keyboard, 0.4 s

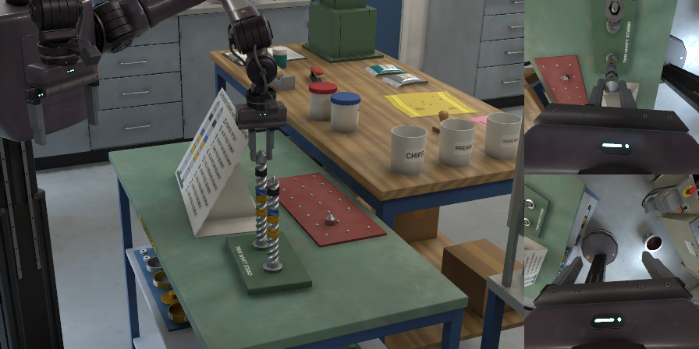R -342 456 1252, 0 100 0, -58 0 -82, 110. L -2 660 1626, 0 100 0, -98 0 -19, 27. Base. Camera 924, 0 40 92, 100 0 0

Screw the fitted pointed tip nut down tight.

L> e45 x27
